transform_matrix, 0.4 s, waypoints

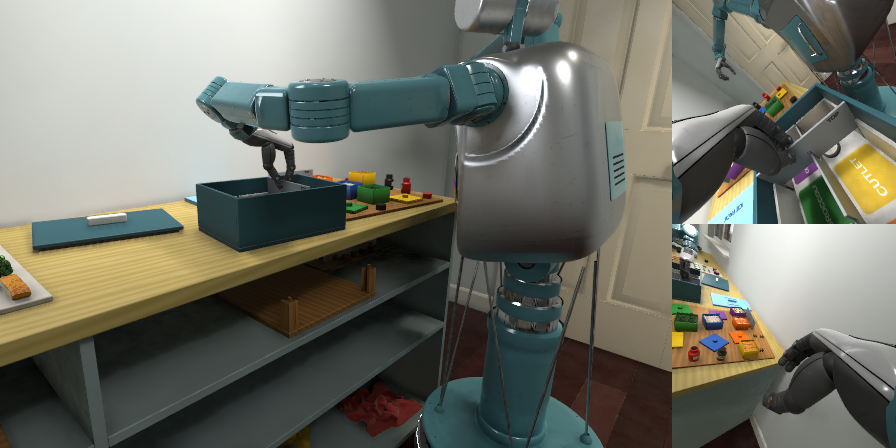R 499 -372 1042, -5 32 -95, 81 57 15, 48, tips 15 15 124, 21 78 126, 4 78 125. L 450 384 898, -3 -16 -99, 13 98 -16, 0, tips 15 -41 123, 24 -53 125, 6 -53 125. Base. Camera -266 1022 1068, 63 -73 -27, -75 -66 2
right matrix: -0.585 0.809 -0.051 0.499 0.758 0.568 0.322 -0.372 0.289 0.150 -0.945 1.042; gripper: 0.048; thumb: 0.015 0.015 0.124; index: 0.021 0.078 0.126; middle: 0.004 0.078 0.125
left matrix: -0.991 0.132 -0.030 0.450 0.135 0.979 -0.155 0.384 0.009 -0.158 -0.987 0.898; gripper: 0.000; thumb: 0.015 -0.041 0.123; index: 0.024 -0.053 0.125; middle: 0.006 -0.053 0.125
base: 0.000 0.000 0.000

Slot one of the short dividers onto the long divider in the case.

right thumb: 0.016 0.015 0.124; middle: 0.004 0.079 0.125
left matrix: -0.992 0.126 -0.022 0.449 0.128 0.980 -0.151 0.384 0.003 -0.152 -0.988 0.890; thumb: 0.021 -0.085 0.093; index: 0.016 -0.025 0.109; middle: 0.004 -0.030 0.109
base: 0.000 0.001 0.000
